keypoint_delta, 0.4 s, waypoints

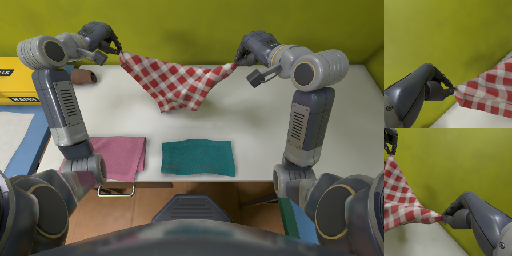R 142 366 420, -18 88 43, -34 -47 81, 0, tips 16 44 124, 21 52 126, 5 48 125, -12 47 121, -28 49 110. L -249 389 500, 13 89 44, -25 46 -85, 0, tips 16 -41 125, 19 -54 127, 6 -45 62, -10 -43 56, -22 -42 51. Base. Head 0 62. Camera 1439, 0 88 47, 100 0 0

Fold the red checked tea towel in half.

R517476489503498504504497504t502526488i498482493m500494497r500500500l500500500 L499464455506498503507498502t500485495i499517494m500500500r500500500l501500500 B500500500 E500500
